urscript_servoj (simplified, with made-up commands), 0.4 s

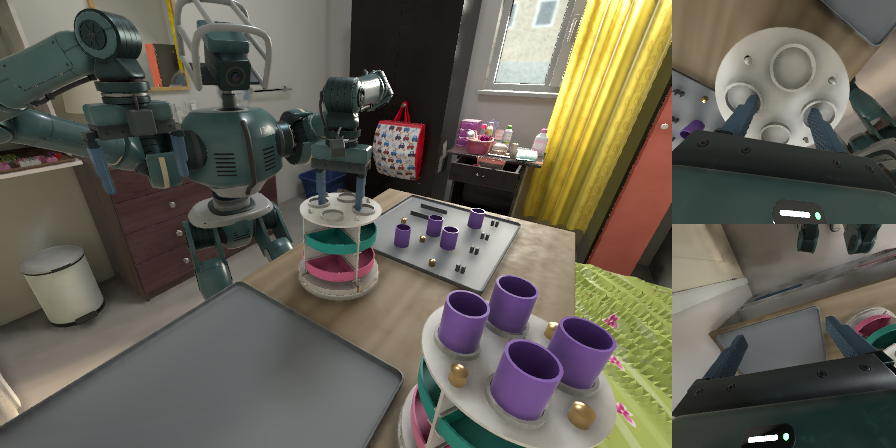R joints 134 56 -99 105 -58 110 38, 369 -261 1068, 0 0 -100, -26 96 0, 110. L joints 122 17 -109 78 -58 89 1, 493 64 989, 0 -1 -100, -81 -58 0, 71. Torso joints 258. Base. Camera 970 -287 1240, -72 52 -46, 57 82 2
right: servoj([2.3429, 0.9733, -1.7253, 1.8362, -1.0137, 1.9173, 0.6612])
right: rq_move(1)
left: servoj([2.1371, 0.2998, -1.8966, 1.3574, -1.0119, 1.5565, 0.0172])
left: rq_move(90)
set_torso([0.258])
set_base([0.000, 0.000, 0.0000])

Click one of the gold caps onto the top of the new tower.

left: servoj([2.1443, 0.2959, -1.8898, 1.3408, -1.0047, 1.5737, 0.0105])
set_base([0.000, 0.000, 0.0004])
